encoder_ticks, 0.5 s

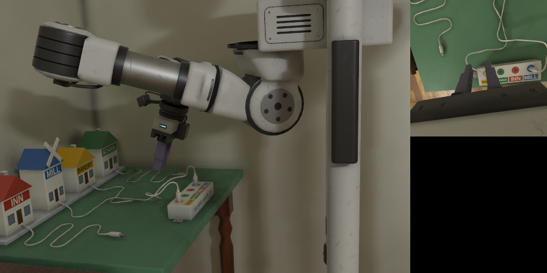R joints -26 108 89 140 94 86 65, 527 -215 933, 32 2 -95, -1 -100 -3, 25. Torso joints 629. Base. Camera 140 904 1251, 23 -95 -21, -97 -22 -6
1757,3279,3066,3645,3120,3022,2786,25,629,0,0,2048

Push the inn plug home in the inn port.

1559,3181,3090,3454,2893,3034,3233,25,629,0,0,2048
